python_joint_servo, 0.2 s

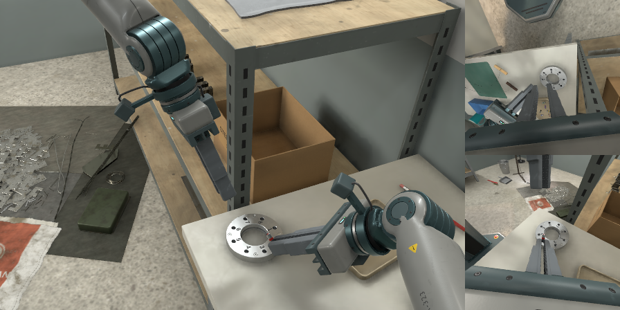R joints 74 11 -82 79 -65 68 -60, 546 165 914, -40 62 -68, 87 49 -6, 7. L joints -34 125 26 138 91 -36 70, 477 249 1002, 28 -33 -90, 5 94 -33, 22. Torso joints 687. Camera 280 -255 1518, 30 71 -63, 92 -39 0
right.servo_j([1.292, 0.195, -1.425, 1.374, -1.128, 1.180, -1.046])
right.gripper.move(0.007)
left.servo_j([-0.598, 2.182, 0.450, 2.409, 1.580, -0.626, 1.222])
left.gripper.move(0.022)
torso.move(0.687)

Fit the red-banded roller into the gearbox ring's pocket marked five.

right.servo_j([1.178, 0.199, -1.346, 1.394, -1.033, 1.198, -1.239])
right.gripper.move(0.000)
left.servo_j([-0.808, 2.216, 0.538, 2.432, 1.235, -0.538, 1.526])
torso.move(0.688)
